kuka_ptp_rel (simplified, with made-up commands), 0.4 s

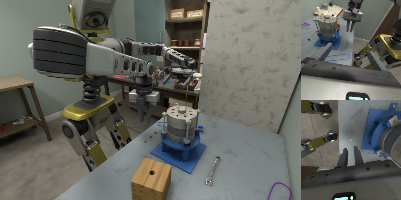R joints 98 30 -108 120 -91 74 -7, 337 -75 115, 0 0 -100, 99 12 0, 19. L joints 80 72 -97 100 -22 69 -99, 374 194 198, -18 -92 -35, -98 19 0, 110. Torso joints 418. Base. Camera 592 -540 426, -41 83 -39, 90 43 -2

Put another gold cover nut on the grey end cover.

R: PTP_REL {A1 -5.10, A2 -1.59, A3 -5.17, A4 -2.19, A5 -7.15, A6 -4.64, A7 -42.25}
L: PTP_REL {A1 -0.23, A2 -0.09, A3 -0.08, A4 -0.14, A5 0.01, A6 -0.07, A7 -0.29}
SET_torso({t1 1.9})
